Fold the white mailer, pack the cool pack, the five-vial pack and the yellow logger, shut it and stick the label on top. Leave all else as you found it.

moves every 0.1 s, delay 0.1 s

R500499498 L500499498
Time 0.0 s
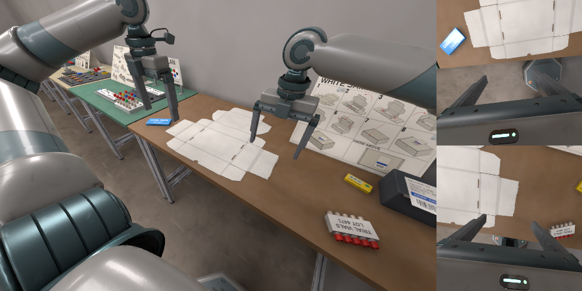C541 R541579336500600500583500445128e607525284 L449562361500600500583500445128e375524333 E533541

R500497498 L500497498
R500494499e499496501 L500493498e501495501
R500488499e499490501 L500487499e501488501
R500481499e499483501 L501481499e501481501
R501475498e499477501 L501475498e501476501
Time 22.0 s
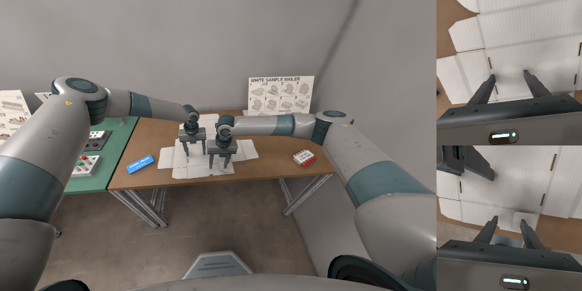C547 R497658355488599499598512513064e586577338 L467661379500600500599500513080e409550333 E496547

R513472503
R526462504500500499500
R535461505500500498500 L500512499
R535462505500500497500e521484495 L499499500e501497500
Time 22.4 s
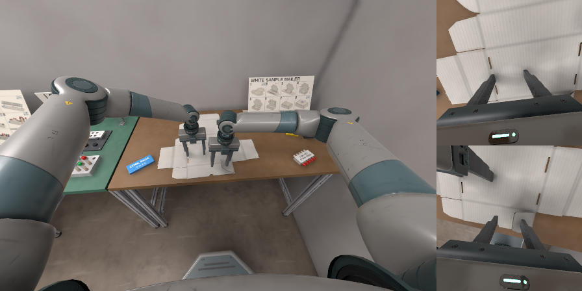C547 R502649356489599499599512513064e593571337 L467661379500600500599500513080e409550333 E496547

R528461505500498497536e520472497 L496483503e497487499
R515471508501487497500e507475501 L484466514500500499500e487481495
R505481513503475498500e496478504 L469454526501500497484e478481492
R497492519503465498500e486489507 L454461537501499496500e473494491
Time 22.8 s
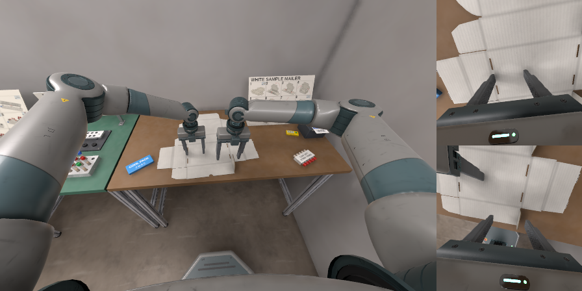C548 R510638357491600499598509520100e597563335 L464655380500600500599500513080e405545330 E496547

R493497526503461498500 L444477545501500495500e479509494
R493502532503460498500 L440495550501500495500e486522496
R493506534503460498500 L442509548501500495500
R494511532503460498500 L458523534
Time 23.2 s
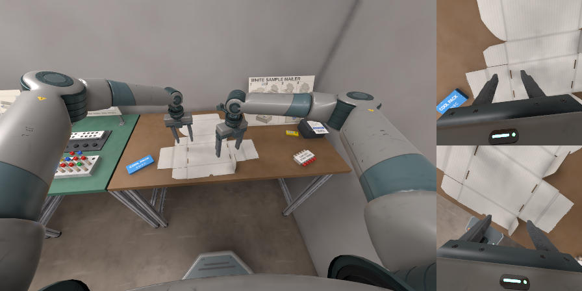C548 R509638366494600499580506559100e592562338 L447648396506600501599494513064e399549329 E496547

R494514530503460498500 L475532519
R494517527503460498500 L490526506
R495520525503459498500 L498515501501500500500
R496524522502459498500
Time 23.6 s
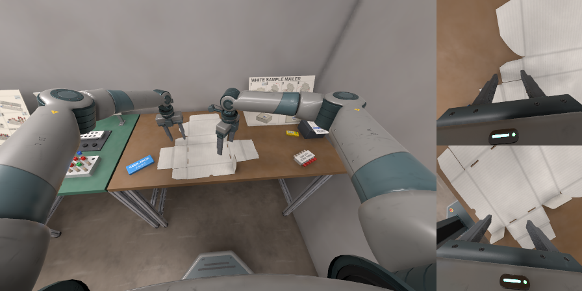C548 R507643376496600499546503589100e584564339 L438657402509600501599491513064e400557328 E496547

R496527519502460498500
R497529513502463498500e479514503
R498528509502467499500e484512502
R499525504501477499500
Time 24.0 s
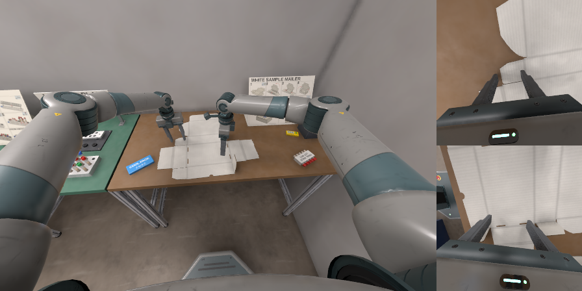C548 R505652382499600499503501600100e578568340 L438657403509600501599491513064e400558328 E496547

R500521501 L500499498
R501518499
R501516499501499500500
R500513499
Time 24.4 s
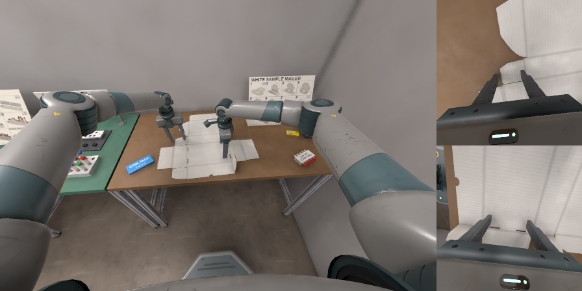C548 R505658383500600499487501599100e576571340 L438657402509600501599491513064e400557328 E496547

R500512499
R500514498
R500519498
R500520498
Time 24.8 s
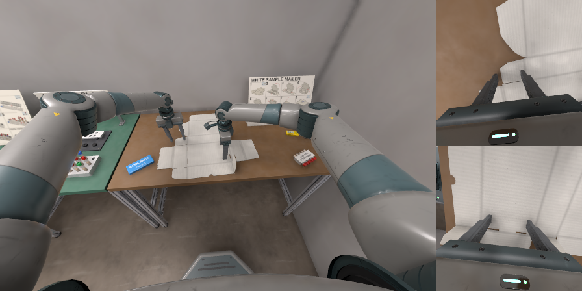C548 R505660384500600500487500599100e575572341 L438657403509600502599491513064e400558329 E496547

hold
hold
hold
hold
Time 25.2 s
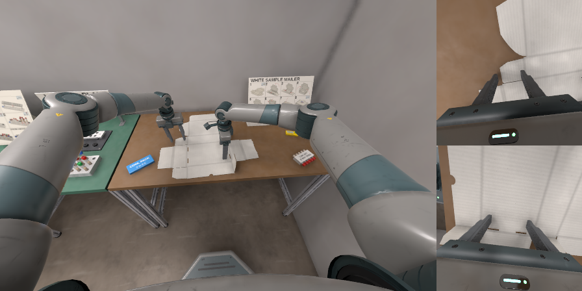C547 R505661385500600500487500599100e575573342 L438657404509600502599491513064e401559330 E496547

hold
L500500502
hold
hold
hold
